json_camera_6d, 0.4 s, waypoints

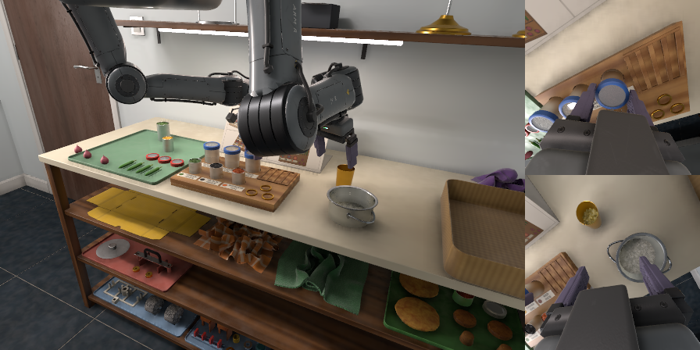R 202 -51 884, 22 76 62, 66 35 -66, 94. L -31 -75 1076, -3 90 43, 48 40 -79, 58. Base. Camera 1289, 3 -90 -43
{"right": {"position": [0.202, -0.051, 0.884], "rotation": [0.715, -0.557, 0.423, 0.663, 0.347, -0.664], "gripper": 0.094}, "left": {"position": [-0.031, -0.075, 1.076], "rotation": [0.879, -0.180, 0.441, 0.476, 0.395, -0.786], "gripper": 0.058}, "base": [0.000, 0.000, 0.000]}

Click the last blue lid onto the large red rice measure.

{"right": {"position": [0.203, -0.051, 0.885], "rotation": [0.715, -0.557, 0.423, 0.663, 0.347, -0.664], "gripper": 0.094}, "left": {"position": [-0.031, -0.076, 1.076], "rotation": [0.883, -0.177, 0.435, 0.469, 0.393, -0.791], "gripper": 0.073}, "base": [0.000, 0.000, 0.000]}
